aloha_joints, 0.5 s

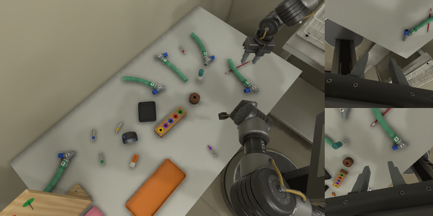R joints 134 47 -125 120 -67 24 46, 463 -310 232, 6 12 -99, -91 -41 -10, 42. L joints 120 10 -115 111 -29 30 -152, 394 -50 213, -28 -43 -86, 13 -90 41, 48. Torso joints 643. Base. Camera 587 401 1076, 16 -38 -91, -93 -37 -1
[2.089, 0.173, -2.001, 1.934, -0.512, 0.522, -2.659, 0.44, 2.346, 0.815, -2.186, 2.095, -1.162, 0.416, 0.807, 0.38, 0.643, 0.000, 0.000, 0.000]

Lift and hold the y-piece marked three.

[1.888, 0.341, -1.916, 1.877, -0.328, 0.627, -2.670, 0.44, 2.192, 0.819, -2.201, 2.222, -1.188, 0.364, 0.237, 0.38, 0.643, 0.000, 0.000, 0.000]
